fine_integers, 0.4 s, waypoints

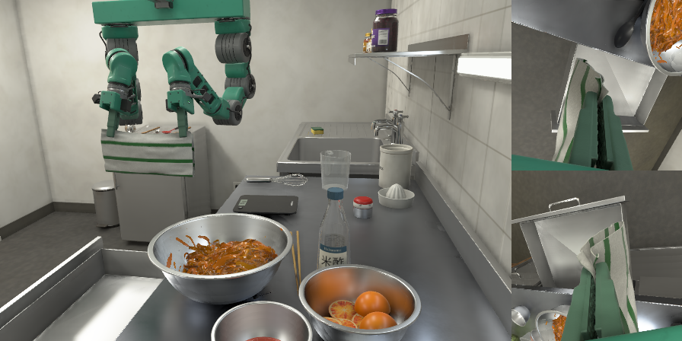R 480 -77 1137, 34 -11 -94, -94 -2 -34, 2. L 480 161 1135, 34 11 -93, 94 -2 34, 3. Base. Camera 1607 544 1360, -95 -14 -27, -14 99 -3
47970,-7701,113689,-20730,20808,-4777,241,48022,16110,113491,20734,20772,4801,332,0,0,0

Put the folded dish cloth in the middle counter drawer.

47942,-7694,113689,-20716,20826,-4777,0,47989,16123,113487,20737,20770,4801,602,5652,-378,-81
